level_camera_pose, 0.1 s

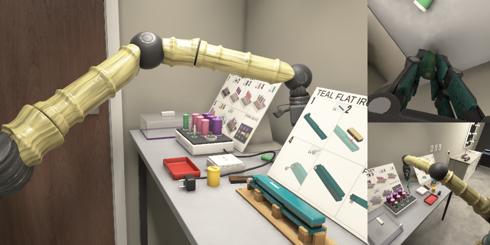R 395 332 1034, 15 99 -8, 46 0 89, 19. Camera 1240, 0 23 97, 100 -1 0
R599583508515599492546500589019

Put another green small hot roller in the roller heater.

R599583508515599492546500589000
